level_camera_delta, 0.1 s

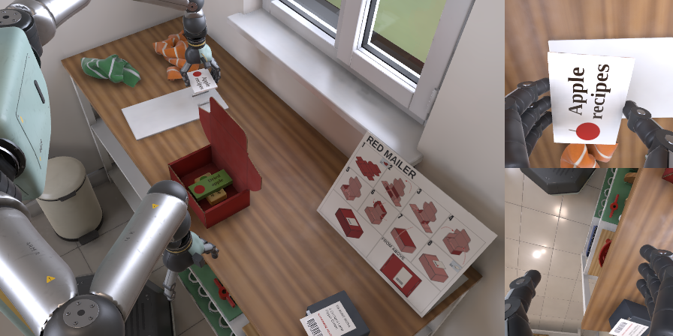R -146 976 514, 5 100 7, 55 -9 83, 118, tips 0 -68 145, 23 67 147, 0 67 147, -23 67 147. L -186 1059 1323, 0 100 0, -93 0 -37, 81, tips 0 49 146, 23 -50 147, 0 -50 147, -23 -50 147. Base. Camera 1176, 0 76 65, 100 0 0

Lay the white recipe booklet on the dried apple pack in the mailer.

R500500500500500500499t500499500i500499500m500499500r500500500 L482488459500514500485t500493500i500503500m500503500r500504500 B500500500
